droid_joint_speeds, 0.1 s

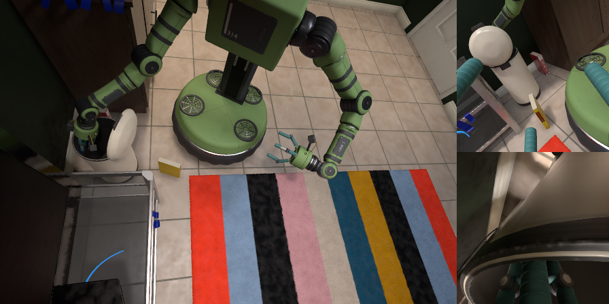R joints 34 13 35 35 -6 -49 64, 551 -454 302, 34 -13 -93, -93 12 -36, 20. L joints -10 61 -16 83 -34 91 -114, 295 261 550, -9 -99 -7, -100 8 5, 102. Torso joints 403. Camera 785 84 1318, -44 3 -90, -36 91 21

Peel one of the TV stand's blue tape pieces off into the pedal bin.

[-0.19, -0.07, 0.04, 0.36, 0.07, -0.17, -0.07, 0.81, 0.00, 0.00, 0.00, 0.00, 0.00, 0.00, 0.00, 0.00, 0.000]
